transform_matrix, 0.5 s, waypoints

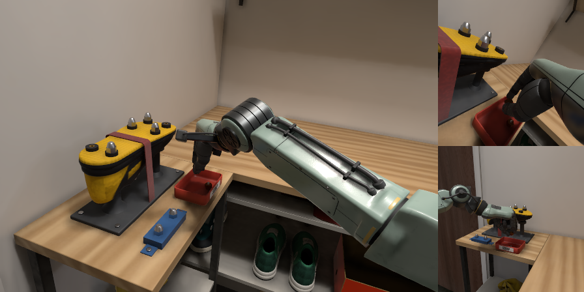R 719 -103 77, 38 -6 -93, 74 -59 34, 3, tips 20 41 148, 21 72 150, 8 55 75, -13 52 67. Camera 278 316 386, 61 -68 -39, -72 -69 9
matrix: 0.565 0.735 0.375 0.719 0.806 -0.589 -0.059 -0.103 0.178 0.336 -0.925 0.077; gripper: 0.003; thumb: 0.020 0.041 0.148; index: 0.021 0.072 0.150; middle: 0.008 0.055 0.075; ring: -0.013 0.052 0.067

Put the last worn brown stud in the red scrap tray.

matrix: 0.564 0.736 0.374 0.718 0.807 -0.588 -0.059 -0.101 0.176 0.335 -0.926 0.054; gripper: 0.000; thumb: 0.022 0.052 0.145; index: 0.023 0.061 0.146
